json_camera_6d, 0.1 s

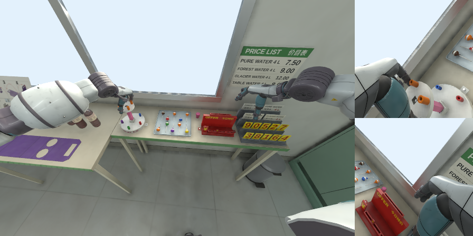R 360 -56 613, -3 60 80, -30 -77 57, 119, tips 21 -14 152, 30 130 154, 6 130 154. L -322 -80 745, -25 60 76, -27 71 -65, 61, tips 21 -2 153, 22 -112 155, 9 -55 79. Base. Camera 678, 0 -68 -74
{"right": {"position": [0.360, -0.056, 0.613], "rotation": [-0.955, 0.219, -0.201, -0.296, -0.768, 0.568], "gripper": 0.119, "thumb": [0.021, -0.014, 0.152], "index": [0.030, 0.130, 0.154], "middle": [0.006, 0.130, 0.154]}, "left": {"position": [-0.322, -0.080, 0.745], "rotation": [0.929, 0.369, 0.021, -0.267, 0.711, -0.651], "gripper": 0.061, "thumb": [0.021, -0.002, 0.153], "index": [0.022, -0.112, 0.155], "middle": [0.009, -0.055, 0.079]}, "base": [0.000, 0.000, 0.000]}

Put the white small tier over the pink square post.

{"right": {"position": [0.360, -0.056, 0.613], "rotation": [-0.955, 0.219, -0.201, -0.295, -0.769, 0.568], "gripper": 0.119, "thumb": [0.021, -0.014, 0.152], "index": [0.030, 0.130, 0.154], "middle": [0.006, 0.130, 0.155]}, "left": {"position": [-0.322, -0.076, 0.750], "rotation": [0.929, 0.369, 0.021, -0.268, 0.711, -0.650], "gripper": 0.046, "thumb": [0.022, -0.026, 0.153], "index": [0.023, -0.088, 0.155], "middle": [0.009, -0.055, 0.079]}, "base": [0.000, 0.000, 0.000]}
